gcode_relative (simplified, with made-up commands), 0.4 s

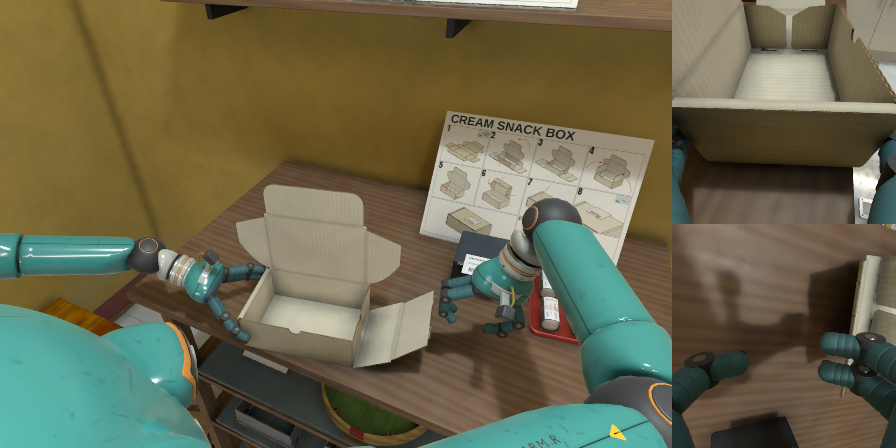R 518 -303 92, -7 34 -94, -18 92 34, 49, tips 0 -34 129, 12 32 130, -12 32 131. L 455 81 44, 20 -89 -40, -98 -19 -5, 126, tips 0 78 143, 12 -83 142, -12 -79 143. Base. Camera -14 -330 676, 72 36 -59, 42 -91 -4

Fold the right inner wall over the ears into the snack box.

T1 G91 G1 X1.8 Y-13.1 Z-58.8 A0.5 B0.4 C0.1 S48.6
